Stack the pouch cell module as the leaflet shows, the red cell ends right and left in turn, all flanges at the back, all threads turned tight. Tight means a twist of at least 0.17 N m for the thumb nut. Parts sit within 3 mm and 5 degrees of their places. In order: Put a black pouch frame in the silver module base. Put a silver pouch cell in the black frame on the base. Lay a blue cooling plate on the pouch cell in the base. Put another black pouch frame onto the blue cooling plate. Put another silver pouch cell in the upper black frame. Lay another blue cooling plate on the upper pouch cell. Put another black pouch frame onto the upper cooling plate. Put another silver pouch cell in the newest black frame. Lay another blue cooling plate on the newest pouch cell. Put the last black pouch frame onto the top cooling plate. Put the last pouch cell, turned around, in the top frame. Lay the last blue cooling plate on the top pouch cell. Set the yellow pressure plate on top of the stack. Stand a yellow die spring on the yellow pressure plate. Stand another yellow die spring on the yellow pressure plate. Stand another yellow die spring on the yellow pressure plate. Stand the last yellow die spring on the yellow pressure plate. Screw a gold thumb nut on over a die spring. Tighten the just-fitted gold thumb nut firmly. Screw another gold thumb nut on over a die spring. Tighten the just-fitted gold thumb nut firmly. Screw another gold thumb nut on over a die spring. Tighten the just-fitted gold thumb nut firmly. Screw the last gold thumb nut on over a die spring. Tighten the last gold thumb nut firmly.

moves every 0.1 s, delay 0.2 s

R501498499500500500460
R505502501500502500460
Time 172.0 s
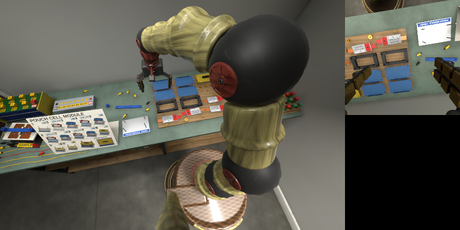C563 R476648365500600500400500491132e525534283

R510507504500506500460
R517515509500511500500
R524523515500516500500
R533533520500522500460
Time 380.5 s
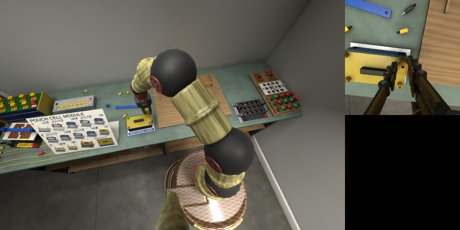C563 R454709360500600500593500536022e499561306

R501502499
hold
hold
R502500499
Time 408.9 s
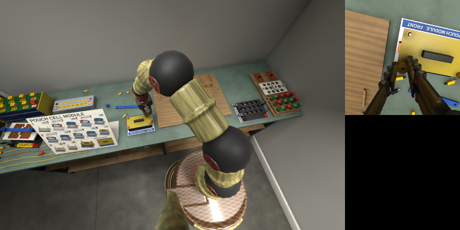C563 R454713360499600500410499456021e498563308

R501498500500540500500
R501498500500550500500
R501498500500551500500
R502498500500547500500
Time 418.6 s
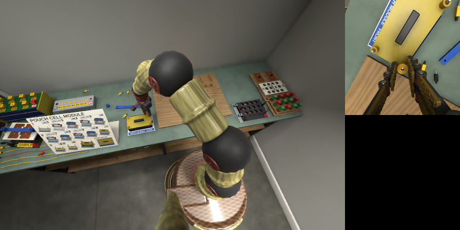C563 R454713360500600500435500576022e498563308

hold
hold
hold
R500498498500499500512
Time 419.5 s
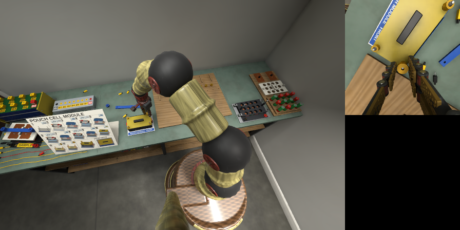C563 R454713360500600500424500566033e498564307

hold
hold
hold
R501490499
R502481500
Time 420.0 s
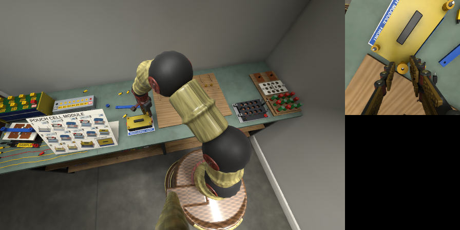C563 R454713360500600500424500565033e498564307

R504470502500498500500
R509466504500495500500
R518471511500489500500
R530481519500481500500
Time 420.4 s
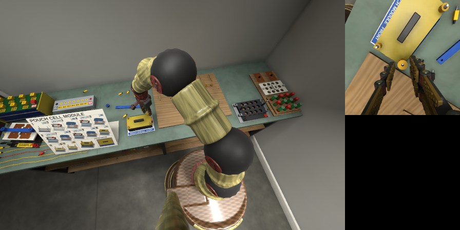C563 R455705360500600500423500564033e502558304

R542492529500473500500
R551496536500467500500
R556498538500463499500
R557498539501462499500
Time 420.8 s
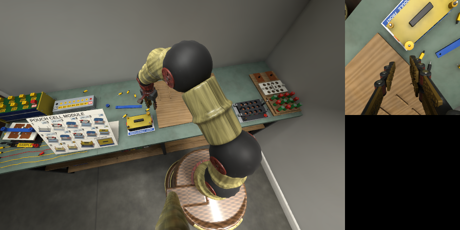C563 R468699370499600500407499538033e511556308

R558498539501462500500
R558499539501461500500
R558500540501461499500
R558502539501461499500
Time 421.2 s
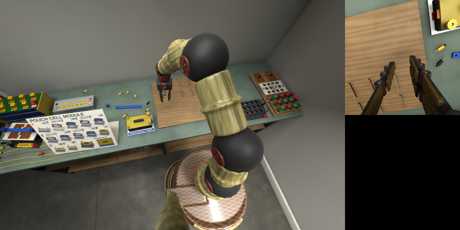C563 R492699386499600499401499484033e521558316

R557506539501462499500
R557510539501462499500
R556515539501463499500
R555519538502463499500
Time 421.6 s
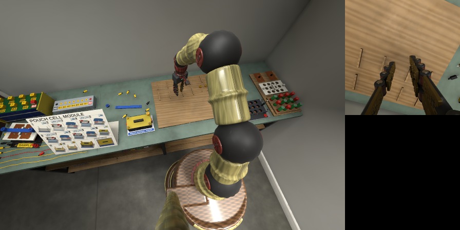C563 R515701403499600499425499434033e532564326

R554522537502463499500
R553522537501464499500
R552522535501466500500
R548522533501468500500
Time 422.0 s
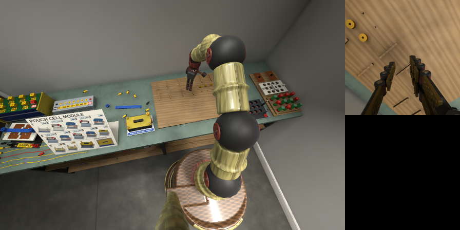C563 R538709419499600499469499405033e542576338

R540518527502473499500
R530515520502479499500
R517512512502487499500
R507512505501494499500
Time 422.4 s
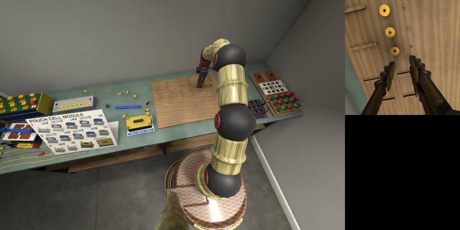C564 R556718431499600499511499401033e551589346

R501507501
hold
R499498499501500500500
hold
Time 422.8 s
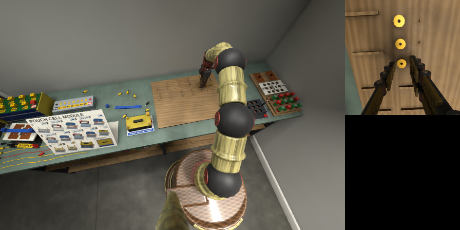C564 R560722434500600500519500402033e552592348

hold
hold
hold
R498498499
R498498499
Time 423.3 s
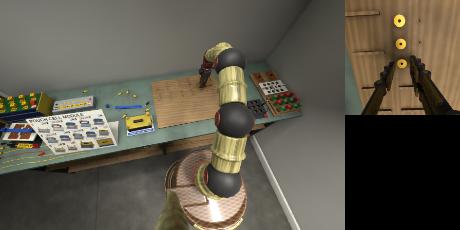C563 R560722434500600500519500402033e552592348

hold
hold
R500505499
R499512499
R499515499
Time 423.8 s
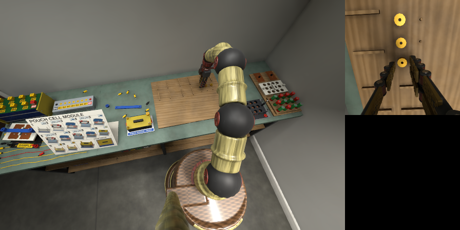C563 R559722434500600500519500402033e552592348

R500511500
R500506499
hold
hold
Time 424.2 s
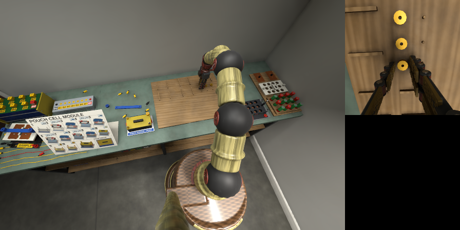C564 R559728434500600500519500402033e552596349

R500498499
R500499499500500500485
hold
hold
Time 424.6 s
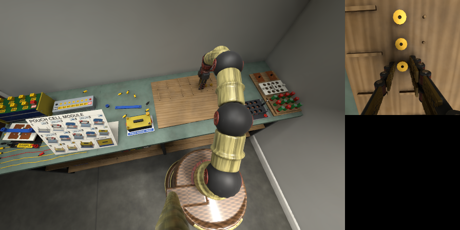C563 R559729434500600500519500402033e552596350

hold
hold
hold
R500498499500500500492
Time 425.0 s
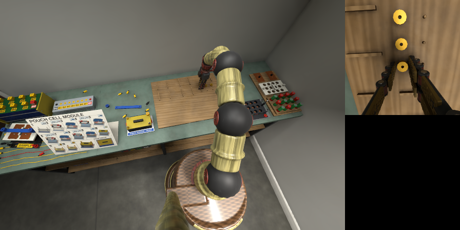C563 R559729434500600500519500402023e552596349

hold
hold
R500498499500500500504
hold
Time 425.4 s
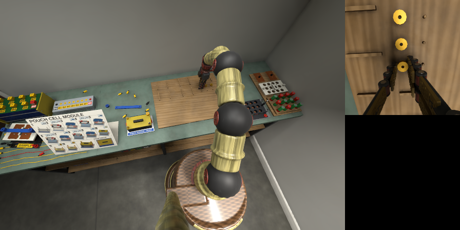C563 R559729434500600500519500402022e552596349

hold
hold
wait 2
R500490499
R499481498
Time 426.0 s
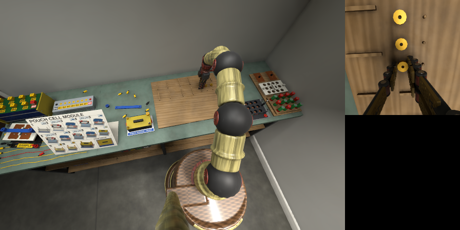C563 R559729434500600500519500402022e552597350

R496471496500498500500
R491468490500496500500
R481469482500491500500
R470475471500485500500
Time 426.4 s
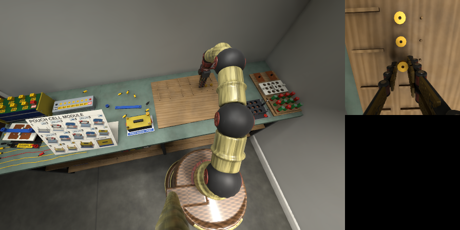C564 R557719432500600500522500402022e550589346

R460478463499480500500
R455476459499477500500
R452476457499476500500
R452477455499476500500
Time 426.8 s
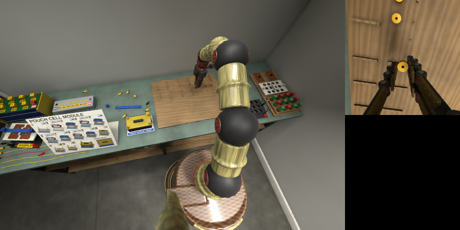C563 R542710419500600501547501412022e543574336

R452479455499475501500
R451481455499475501500
R451485455499475501500
R450489454499475500500
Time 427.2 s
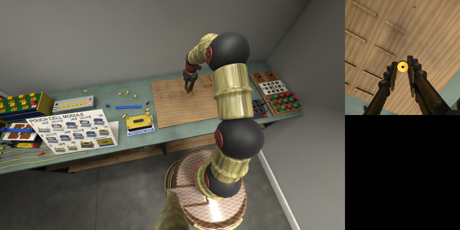C563 R522701401500600501575500433022e533561323

R450493453499474500500
R450496453499474501500
R450498453499474501500
R450498454499474501500
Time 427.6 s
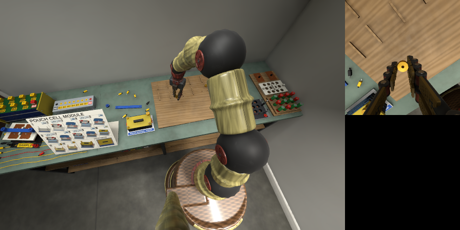C563 R501699382501600501594499465022e524554311

R450498453499474501500
R450499453499474501500
R450499453499474501500
R451499455499475501500
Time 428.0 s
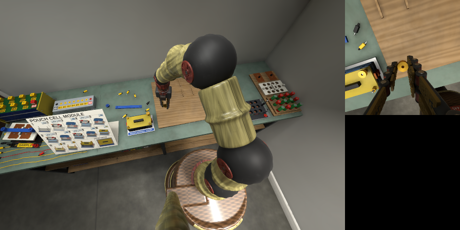C563 R480698363501600501600499502022e515551302

R456499459499478501500
R463501465499481501500
R474508475499486501500
R484514485499491501500
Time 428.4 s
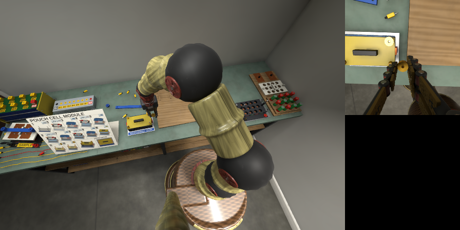C563 R462699347501600501594499534022e507551294

R492517493
R498515497500499501500
R501508499
hold
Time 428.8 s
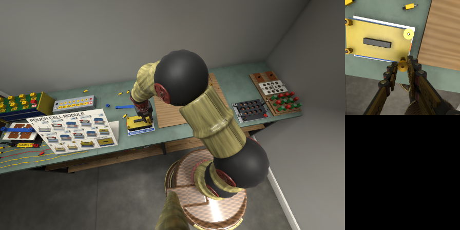C563 R457706343500600500591500541022e502554296

R501498499
hold
hold
hold
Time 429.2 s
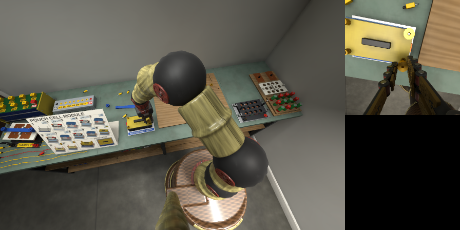C563 R457707343500600500591500541022e502555296

R502498500
hold
R502498499
hold
hold
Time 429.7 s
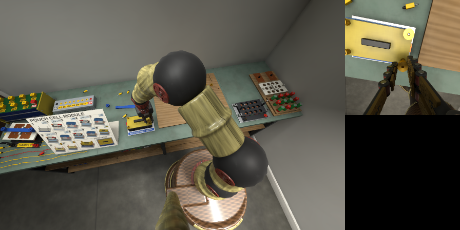C563 R457707343500600500591500541022e502555296

hold
R501499499
R502501499
R502503499
R501503499
R501503499
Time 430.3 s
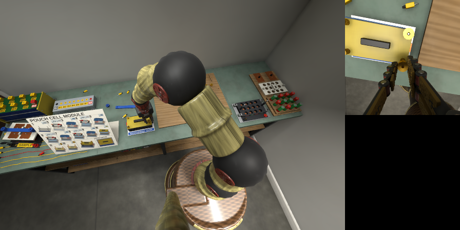C563 R458708343500600500591500541022e502555296

R501503499
R501503499
R501503499
hold
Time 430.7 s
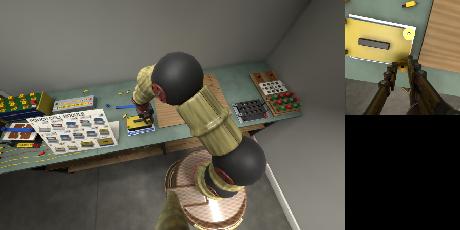C563 R458710343500600500591500541022e501556297

R501498499
hold
hold
hold
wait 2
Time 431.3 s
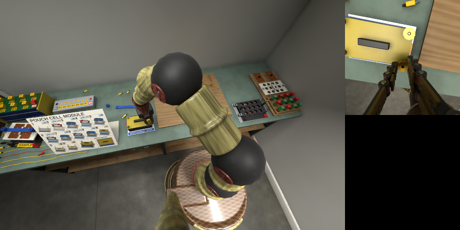C563 R458710343500600500591500541022e501557297

hold
R501499499500504500500
R501499500500524500500
R501499500500546500500
R501499500500558500500
R501499500500561500500
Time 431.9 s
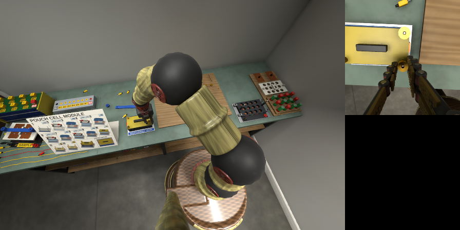C563 R458710343500600500600500509022e501557298

R502499500500561500500
R502499500500561500500
R502499499500561500500
R502499499500561500500
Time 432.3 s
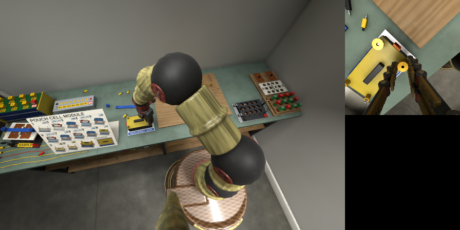C563 R458710343500600500571500429022e501557298

R502499499500561500500
R502499499500561500500
R502499499500561500500
R502499499500561500500
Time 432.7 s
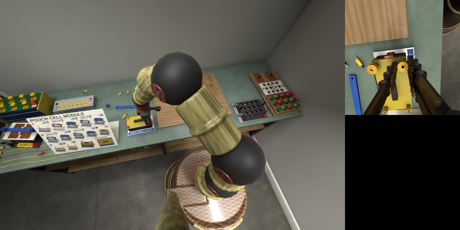C563 R458710343500600500490500400022e501557298

R501499499500561500500
R501499499500561500500
R501499499500561500500
R501499499500561501500
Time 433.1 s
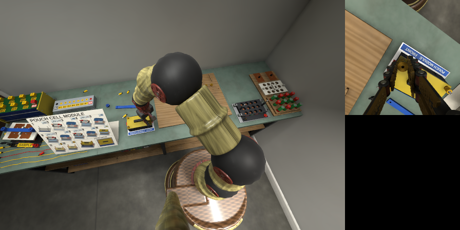C563 R458710343500600500417500444022e501557298

R501499499500560501500
R501499499500561500500
R501499499500561500500
R501499499500561500500
